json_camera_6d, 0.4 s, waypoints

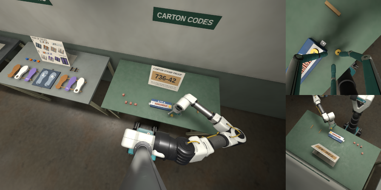R 303 175 1050, 2 36 93, -8 93 -35, 41, tips 0 -27 199, 23 14 199, -23 14 200. Base. Camera 1121, -1 -38 -93
{"arm": {"position": [0.303, 0.175, 1.050], "rotation": [0.996, 0.071, -0.044, -0.082, 0.932, -0.354], "gripper": 0.041, "thumb": [0.000, -0.027, 0.199], "index": [0.023, 0.014, 0.199], "middle": [-0.023, 0.014, 0.200]}, "base": [0.000, 0.000, 0.000]}

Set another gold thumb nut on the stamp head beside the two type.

{"arm": {"position": [0.306, 0.194, 1.062], "rotation": [0.801, -0.562, 0.208, 0.599, 0.743, -0.299], "gripper": 0.041, "thumb": [0.000, -0.027, 0.199], "index": [0.022, 0.013, 0.199], "middle": [-0.023, 0.014, 0.199]}, "base": [0.000, 0.000, 0.000]}
